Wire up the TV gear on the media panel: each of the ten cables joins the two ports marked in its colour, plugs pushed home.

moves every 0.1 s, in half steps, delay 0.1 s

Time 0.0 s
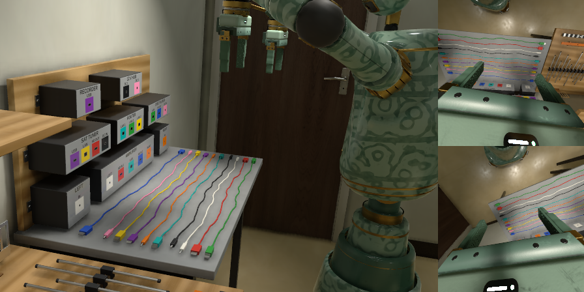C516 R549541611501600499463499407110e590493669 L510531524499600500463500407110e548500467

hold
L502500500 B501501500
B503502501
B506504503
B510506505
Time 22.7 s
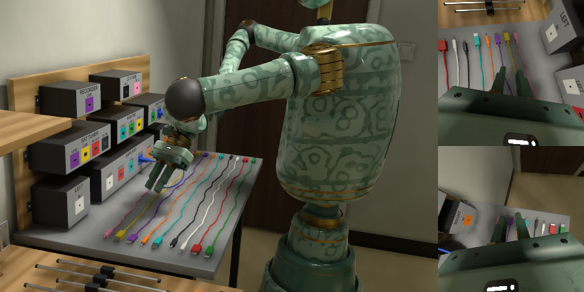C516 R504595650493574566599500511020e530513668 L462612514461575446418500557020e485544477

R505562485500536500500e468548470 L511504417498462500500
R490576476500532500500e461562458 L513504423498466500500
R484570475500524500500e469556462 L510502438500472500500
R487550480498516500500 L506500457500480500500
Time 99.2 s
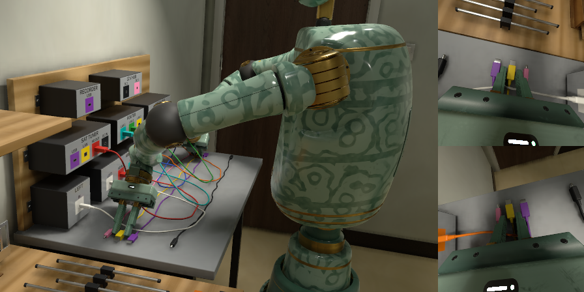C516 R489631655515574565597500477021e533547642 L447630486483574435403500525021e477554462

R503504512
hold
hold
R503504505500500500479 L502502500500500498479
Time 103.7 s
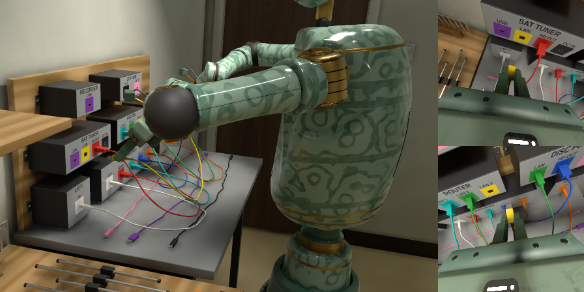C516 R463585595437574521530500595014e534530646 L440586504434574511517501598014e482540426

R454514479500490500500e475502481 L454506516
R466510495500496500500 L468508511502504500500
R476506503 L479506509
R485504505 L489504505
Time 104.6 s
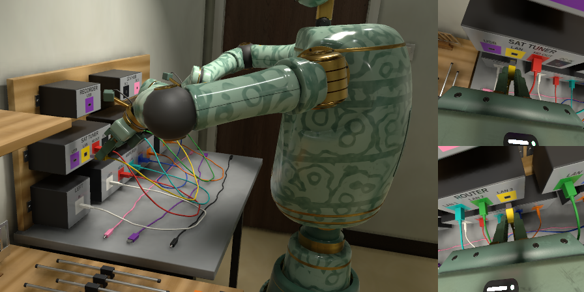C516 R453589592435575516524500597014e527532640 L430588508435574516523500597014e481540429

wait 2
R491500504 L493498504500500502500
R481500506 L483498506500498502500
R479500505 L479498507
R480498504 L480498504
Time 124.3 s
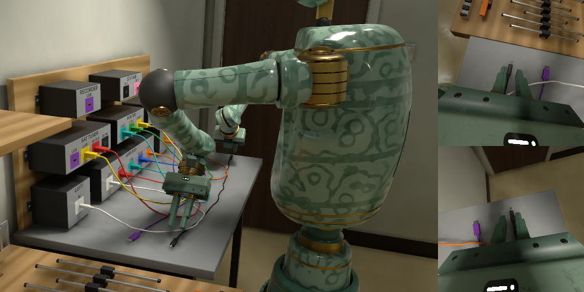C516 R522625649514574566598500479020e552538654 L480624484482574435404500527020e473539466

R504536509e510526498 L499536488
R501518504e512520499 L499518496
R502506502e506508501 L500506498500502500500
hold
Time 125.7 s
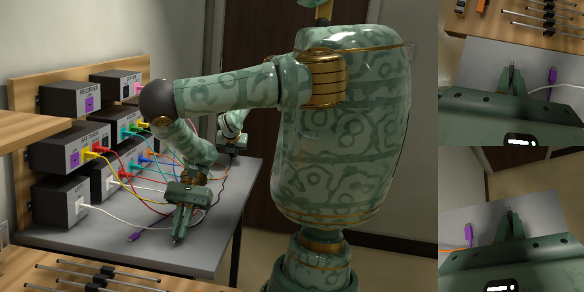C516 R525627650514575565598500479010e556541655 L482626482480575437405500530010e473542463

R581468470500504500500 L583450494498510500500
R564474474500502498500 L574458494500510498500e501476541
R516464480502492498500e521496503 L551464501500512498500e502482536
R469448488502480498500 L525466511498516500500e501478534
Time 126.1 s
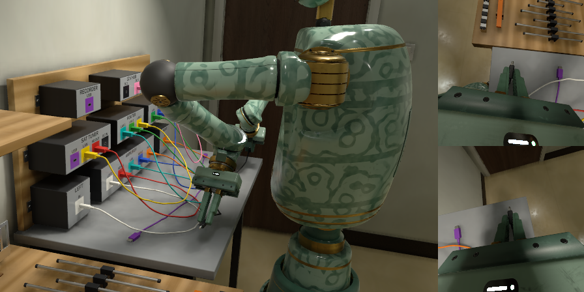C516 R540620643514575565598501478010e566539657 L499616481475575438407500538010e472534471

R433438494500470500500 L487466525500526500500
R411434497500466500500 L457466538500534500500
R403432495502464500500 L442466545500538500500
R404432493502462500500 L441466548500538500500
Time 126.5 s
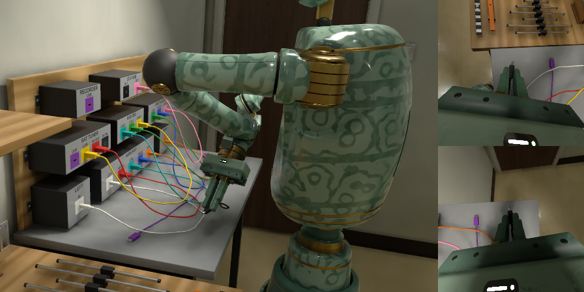C516 R528607642502575566600500498010e566536657 L498608486464574444416500554010e473528476

R406432482500462502500 L441466546500538500500e498482484
R409434469500462502500 L443466547500538502500e497492478
R416438453502460500500 L442466546500538502500e496494472
R421442440500460500500 L443466547502540500500
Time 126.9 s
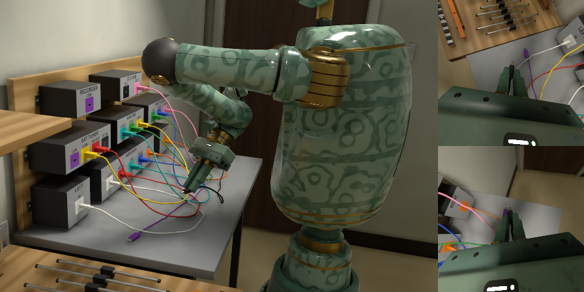C516 R508593638483575564597500525010e560532656 L485601496450574456434500575010e472524473

R430446425500462502500 L446468545502538500500
R436450416500464502500 L450470542500536502500
R441454409500464500500e430474468 L452470543500534502500
R442456406500462500500e433474466 L452470543502534500500
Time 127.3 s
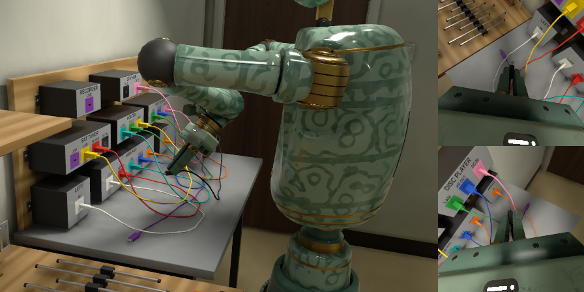C516 R492581623465574557585500552010e546528652 L473594506440574471458500591010e472524466

R444456406500462500500 L452472543502536500500
R444456406498464500500 L452472543502536502500
R444454404498464500500 L452470543502534502500
R446454403500464500500 L455470545502534500500
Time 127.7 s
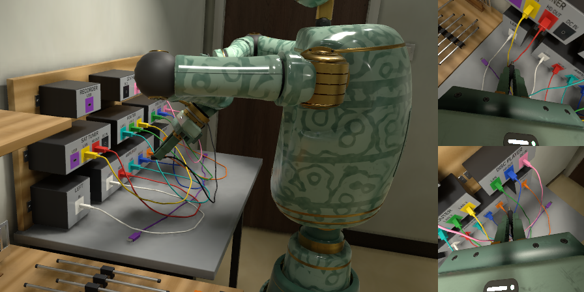C516 R479572603451574546568500573010e532523644 L463587515434574487482500598010e472530458

R446456403500462500500 L455478545500536500500
R446456403498462500500 L452486543502536502500
R444456406498464500500 L452500541502532502500
R443460410500466502500 L451510537502528500500
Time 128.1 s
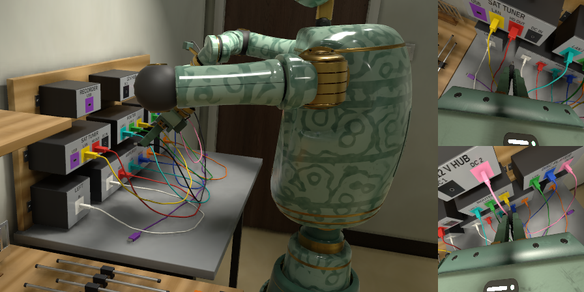C516 R466562583441575531546500589010e521520634 L452582525433574504507501600010e473535452

R439472429500470502500 L450518532502522500500
R436486453498478500500 L450520525502514500500
R444498478498488500500 L461518519502508500500
R456506497 L472512512
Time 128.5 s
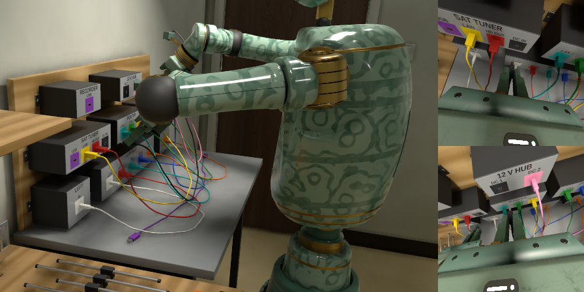C516 R453556567436575517526499597010e513522624 L441585531435574514522501597010e473539452

R473506506 L481508506
R483506506 L486504503
L494502501
hold
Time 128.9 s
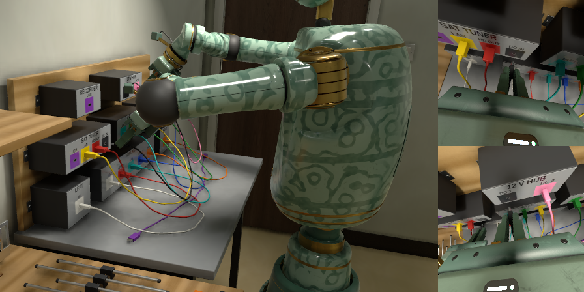C516 R446557567435575516524500597010e511525623 L436587533435574516524500597010e474541452

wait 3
R500500500
hold
R502498500500498500500
R502498500
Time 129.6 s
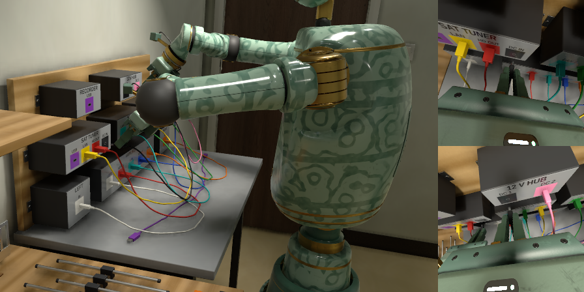C516 R445558567435575516524500597010e511525623 L436587533435574516524500597010e474541452

hold
hold
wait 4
R492500502 L492498502500498502500
R484500503 L483498506
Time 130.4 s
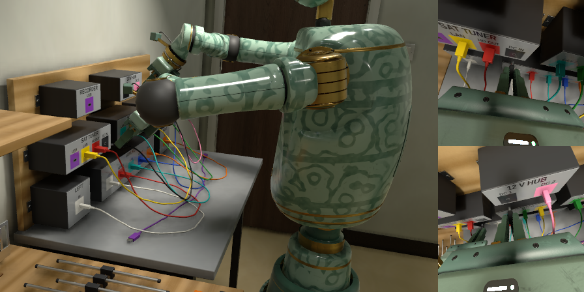C516 R445558568435575515523500597010e512525623 L436587533435574516524500597010e474541452

R482500504 L479498507500498502500
R484500503 L480498504
R486500503 L482498504
R484498503 L484500503
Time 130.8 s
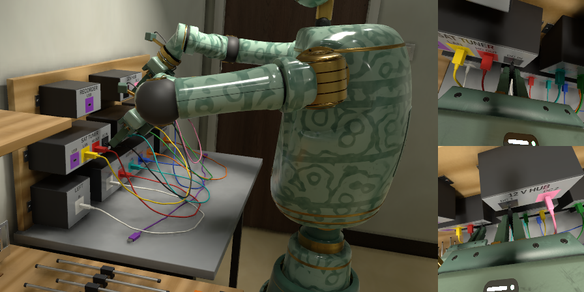C516 R442558568435575515523500597010e511526622 L431587534434574515523500597010e473541454

R484498503 L486500503
R484498503
R486500503
hold
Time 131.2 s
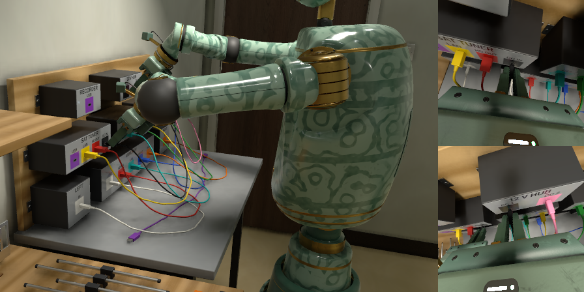C516 R440558569436575515523500597010e511527621 L431587535435574515522500597010e473541455

hold
R482500504 L484500503
R477500505501502504500 L479500505
R475500506502502508500 L475500506501500506500
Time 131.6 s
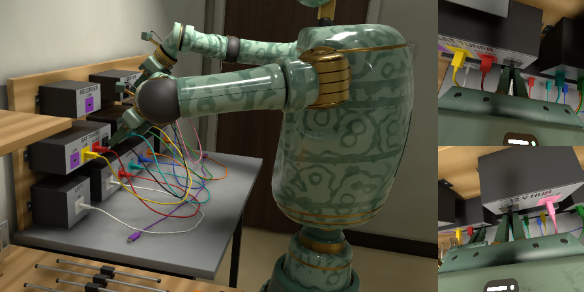C516 R439558569436576515523500597010e510527621 L430587535435574515522500597010e473541455

R477500505502500510500 L475500506502500510500
R477500507500496502500 L477500505501498504500
R477498507499494496500 L477498507499496496500
R477498505500502498500 L477498505500502498500
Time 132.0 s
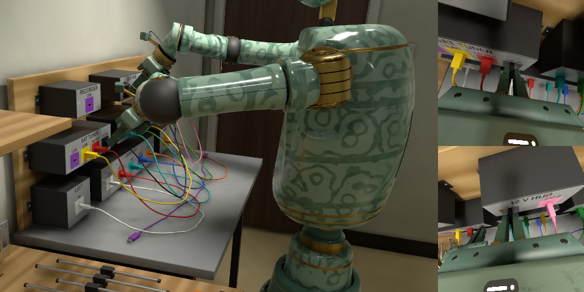C516 R438558569436576515522500597010e510527621 L430587535435575514521501598010e473541456

R477498505501508504500 L477498505502508502500
R484500503502504508500 L484500503503504505500
R494500501500498508500 L492500502504498507500
R500500502 L500500500504498507500
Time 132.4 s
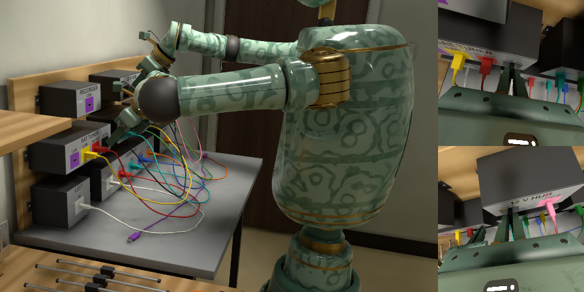C516 R438558569437576517525499597010e510526620 L430587535436575515523500597010e473540455

R502500500501498504500 L504500499
R504498499 L504500499500500502500
R502498500500500502500
hold
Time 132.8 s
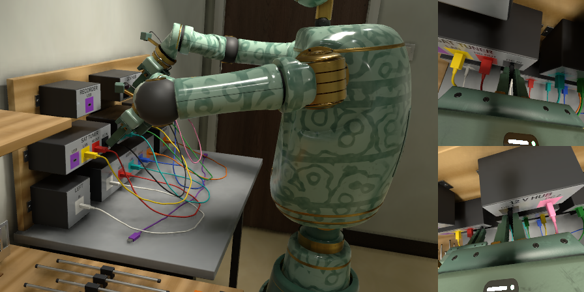C516 R438558569435575516523499597010e510526621 L430587535434573515523500597010e473541455

hold
hold
R504498499
R506498499
hold
R508498498
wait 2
R508498498500500498510 L504498499500500498510
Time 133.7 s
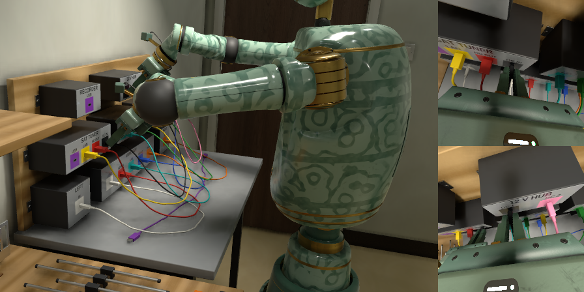C516 R438558569435574516524500597010e511527621 L430587535434573516523500597010e473541455

hold
hold
hold
R508488498 L510490498
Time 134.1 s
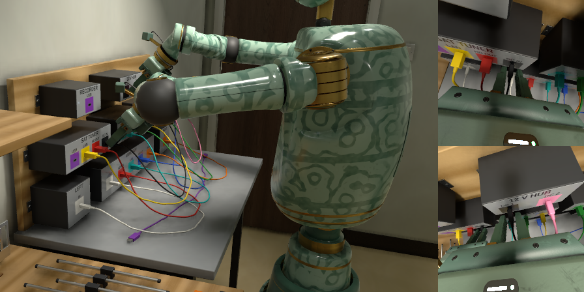C516 R440558569435574516523500597020e511526621 L430587535434574515523500597020e473541455

R525470494 L527470494
R549454499500504500500 L546454484500494502500
R571448517500510500500 L563446470500486500500
R581462543500520500503 L562460458498476500503
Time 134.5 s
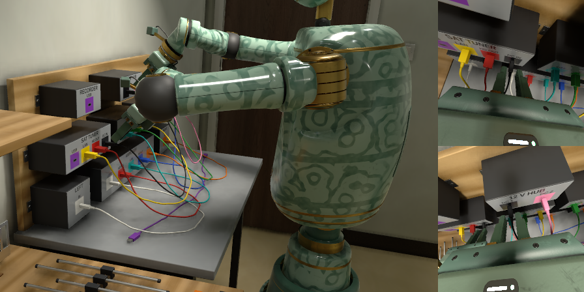C516 R445552569435575516524500597020e512522623 L435582533434574515521500598020e473538453

R580488573500530500500 L550482450498468500500
R575508588502536500500 L541502446500462500500
R574514594502536498500 L537508445500460498500
R574516594500536498500e556484551 L536510443498460498500
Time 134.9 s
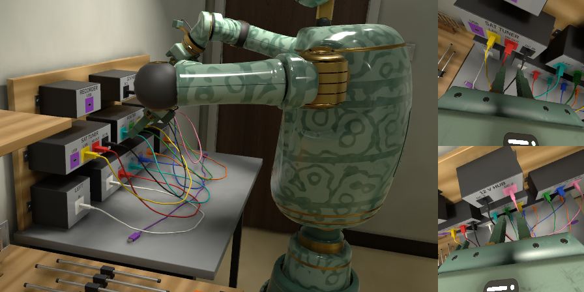C516 R461549581439574528542500591023e520513632 L447577523432573501500499600023e473533451

R574520594500538500500 L539510444498460498500
R570530595502540500503 L536512443498458500500
R564538596502540498500 L530516442498458500500
R558548594500540498500 L526520443500460498500
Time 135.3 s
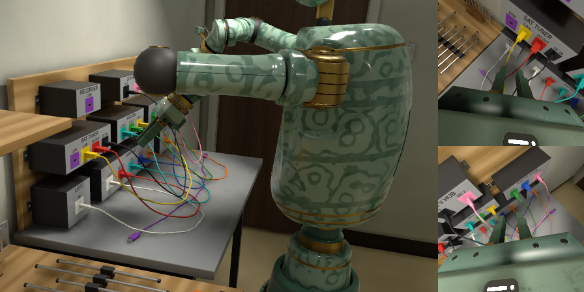C516 R477553601448574543565500576026e533510643 L454580511435574481472499596023e472525453

R553558591500538500500 L523524446500460498500
R546566586500538500500 L517528445498460500500
R539572584500538500500 L511532446498460500500
R536576580500536498500 L509534447500460498500
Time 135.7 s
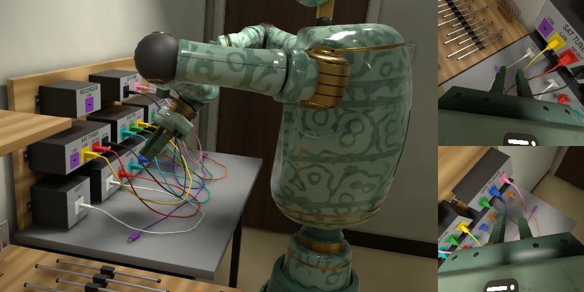C516 R488565620463574555583501555026e545515651 L459585499443574464446499584023e472520454

R534578579500536498500 L507536447500460498500
R533578577500536500500 L504544454500460500500e499522496
R534578579500536500500 L503554467500460500500e497534505
R530582569500536500500 L500566492500464500500e495544526
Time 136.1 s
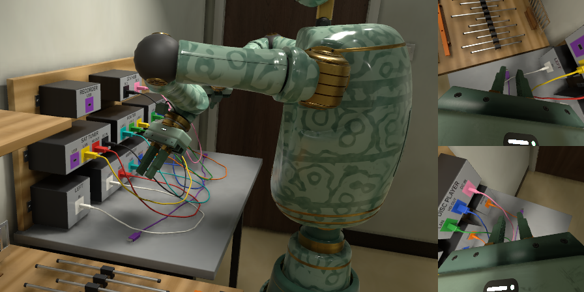C516 R496582637479575563595500531026e553524655 L460594489457574449423500564023e472522453

R523588556500536500500 L496580519500468500500e496558548
R508594529500534500500 L493576534500476500500e500562553
R489594496500532502500 L495558532500484500500
R480582476500526502500 L498536521502490500500
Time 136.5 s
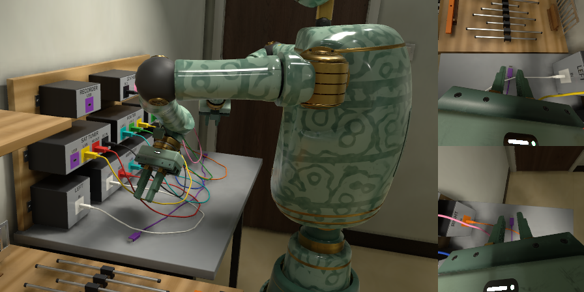C516 R501601649497575567600500504026e552531654 L459609491470574439410500544023e472533461

R482560473500518500500 L500516508
R490534482500510500500 L500502502
R496514491
hold
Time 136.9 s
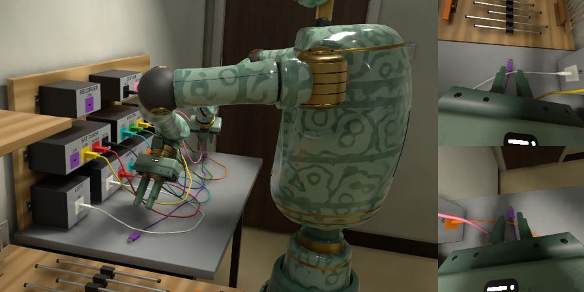C516 R497615645508574567599500489026e540538648 L458614493474574439408500540023e472537465

hold
R502498500
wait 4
R498498500
hold
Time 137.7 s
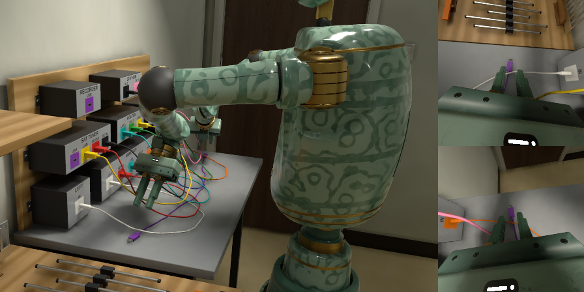C516 R497615644507574567599500489026e539538648 L458614493473574439408500540023e472537465

R498500500
R500500500
hold
R503500503 L499500496
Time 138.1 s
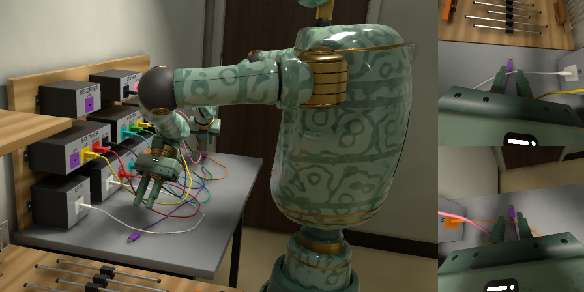C516 R496615645507574567599500489026e539538648 L458614493473574439408500540023e472537465

R502510520500496500500 L493506479500502500500
R503522534500492500500 L485514462500506500500
R504542526 L485536462
R503558514 L490552474500504500500
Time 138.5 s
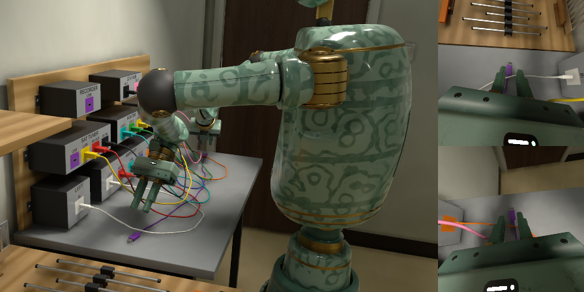C516 R497618648506574567600500492026e542539649 L457616489472574439409500542023e473539460

R500552510 L497556486
R501536514 L499546496
R503528512 L502536500
R502526508498498500500 L502528500
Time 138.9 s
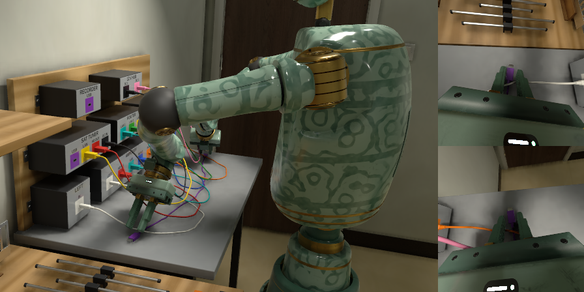C516 R497628652505574567600500493026e541545648 L455627486471574440410500543023e474547458

L500516500
R500504500
L502502500500500500503
R500504500500500500474 L502502500500500500477
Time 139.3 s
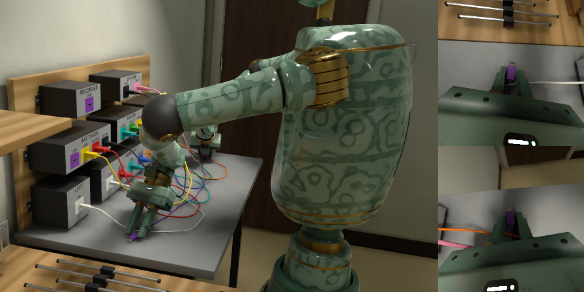C516 R497631653504574567600500494026e541546647 L455630486471574440410500543023e475550459

hold
hold
hold
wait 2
R511480495498502502500 L513480501
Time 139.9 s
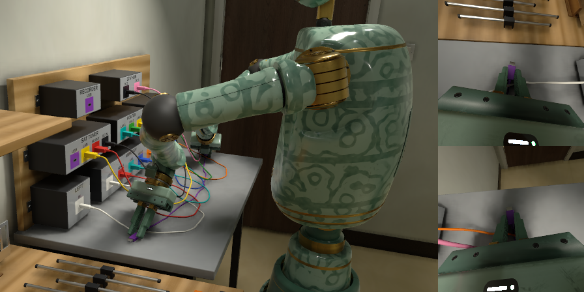C516 R498631653505574567600499493015e541546647 L455630486471574440410499543015e475550459

R528460488 L531458499500498498500
R561458480500506500500 L562452492500496500500
R592468471500510500500 L591460486500494500500
R608478468500512500500 L605466483498492498500
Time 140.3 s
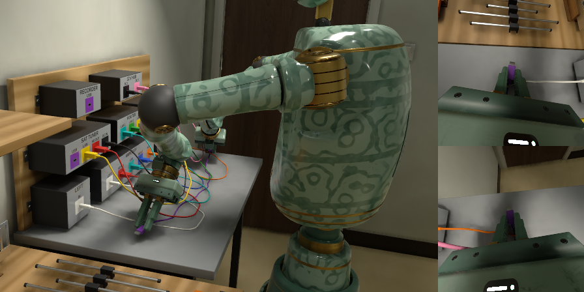C516 R504625650505575566600500492015e546543650 L462624485471575440409499542015e474544458

R612484469502512498500 L609470482498492498500e494472520
R610486470502512498500 L611472482498492498500e495478526
R606484468500512500500 L608472480498492500500e498482535
R592486473500512498500 L595474483498492500500e498484539
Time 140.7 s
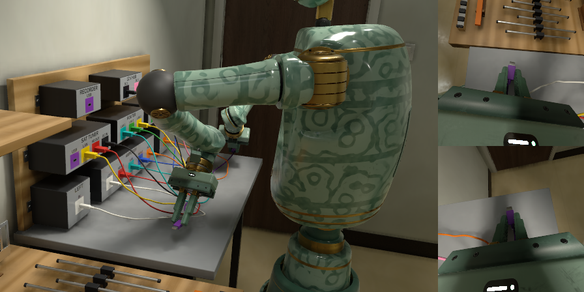C516 R527621643510574566599501484015e557541655 L485618482474574438408499538015e472538461

R569486479 L577478487
R512472481502494498500 L543480492500504498500
R457456481502480500500 L508476498500516498500
R420444479500472500500e457474493 L472474504500528498500
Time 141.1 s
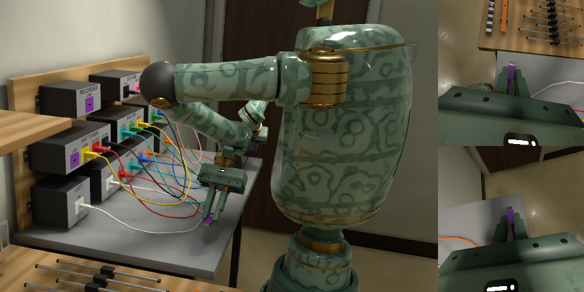C516 R539617638513574566598500481015e562540656 L501613479475574438407499537015e472535468

R407440478500468500500e453472490 L447474510500536500500
R405438470502466500500 L437474510500538500500
R409438459502464500500 L437474510500538500500
R418440442500464500500 L441476511500536502500e500488453
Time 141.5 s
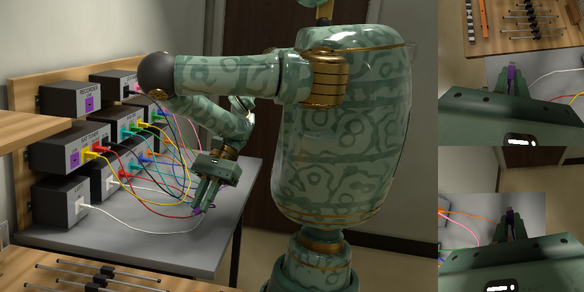C516 R521605633498574567600500504015e552535654 L491607480462574445418501558015e472529464

R427442430500464502500 L445478512500534502500e503500448
R437446420500466502500 L447478512502532500500
R444448412500466500500 L447478510502532500500
R447448407500466500500 L447478510500532502500
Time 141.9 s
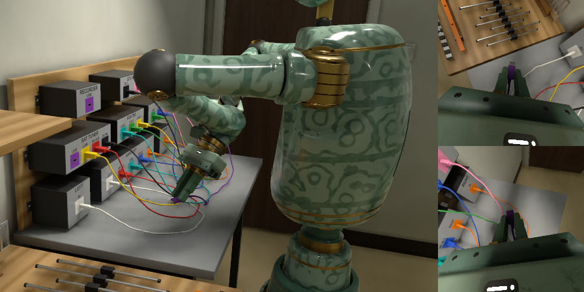C516 R504593619480574564595500530015e537528647 L479602483449575457436500577015e472528453

R449450407500468500500 L449478511500534502500
R451450406500468500500e441476446 L450478513502534500500
R449450407500466500500e449480444 L449478511502532500500
R451452406500466500500 L449478511500532502500
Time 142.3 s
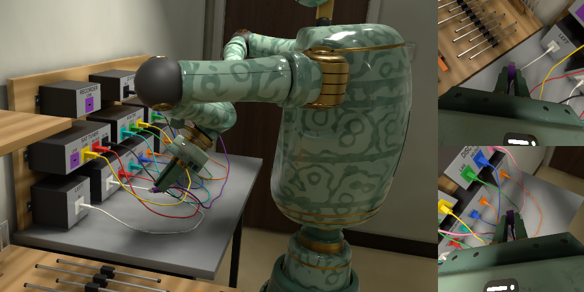C516 R492581599465574557585500552015e522521635 L468597486440575471456500590015e475531439

R449450407498466500500e460470441 L450478513500532502500
R450448405498468500500 L450478513502532500500
R451450406500468500500 L452478513502534500500
R450450405500466500500 L452476513502534500500
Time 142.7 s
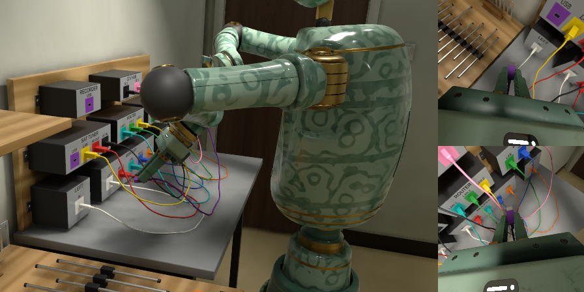C516 R481571579452575547570500572015e512515623 L457593488435575485478500597015e480532428

R451450406498466502500e473516453 L452476513500534502500
R451450406498466502500e474522448 L450476513500534502500
R450450405498466500500e475528450 L450478513502532500500
R450450405500466500500e475532444 L448484514502528500500
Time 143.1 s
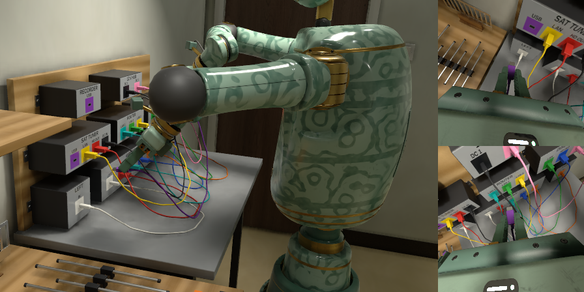C516 R470560558442575534550500587015e506516611 L446588491433574501503501600015e485530420

R447454409500466502500 L446490516502524500500
R439466429498472502500 L446496516502518500500
R436480453498480502500 L452502515502514500500
R444496480498490502500 L464506512
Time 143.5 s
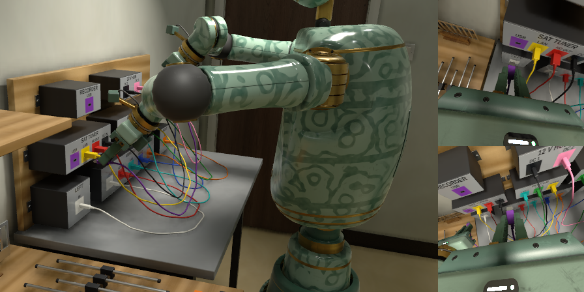C516 R458551540437575519528499596015e501523599 L434585493434574513520500598015e486529417

R459506499498496502500 L473506508
R471508506 L481504506500502500500
R481506508500500502500 L489502505
L494502501
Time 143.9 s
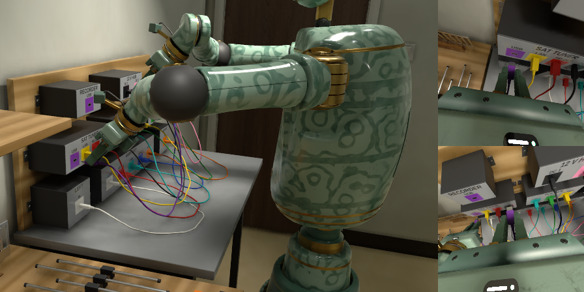C516 R448551537435575515523500597015e500530595 L427587495435574516524500597015e485530419

R498500502
hold
hold
hold
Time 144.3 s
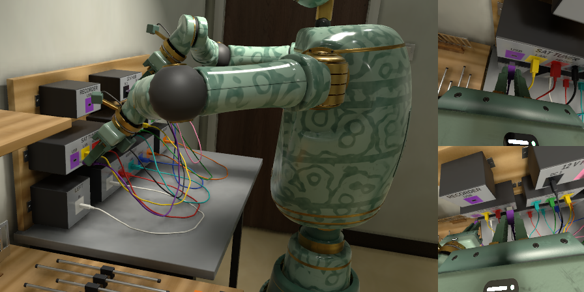C516 R447551538435574515523500597015e500531595 L426587495435574516524500597015e484530420

hold
hold
hold
hold
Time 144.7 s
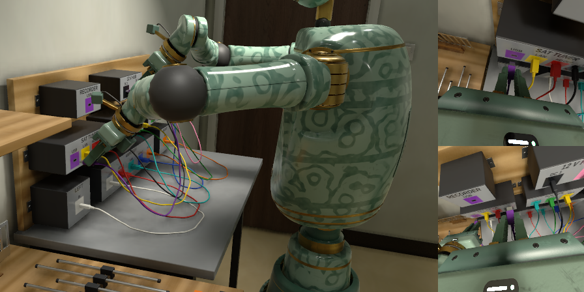C516 R447551538435574516523500597015e500531595 L426587495435574516524500597015e484530420

L493498504500498502500
L485498507500496502500
L481498508
L481500506
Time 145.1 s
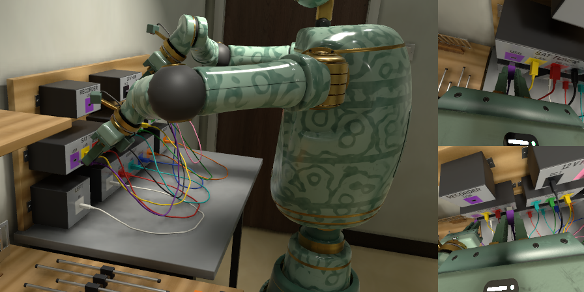C516 R447551538435574516523500597015e500531595 L425587496434574515522500597015e484530421

L482498504
L484498503
hold
hold
